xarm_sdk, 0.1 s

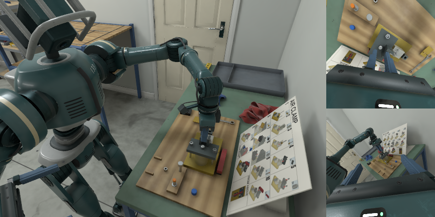R 293 -302 1149, 57 82 -7, 77 -57 -30, 110. L 522 112 1023, 0 1 -100, -28 96 1, 22. Base. Camera 600 -424 1542, -33 73 -60, 92 39 -3
right.set_servo_cartesian([293.0, -302.1, 1148.6, -103.0, -72.1, -22.7])
right.set_gripper_position(850)
left.set_servo_cartesian([521.9, 111.9, 1023.2, 179.7, 0.0, -163.6])
left.set_gripper_position(173)
base.move(0.0, 0.0, 0.0)

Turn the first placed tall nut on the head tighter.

right.set_servo_cartesian([293.1, -302.1, 1148.6, -103.2, -72.1, -22.6])
left.set_servo_cartesian([501.5, 112.8, 1021.2, 179.7, 0.1, -154.2])
base.move(0.1, 0.0, 0.0)
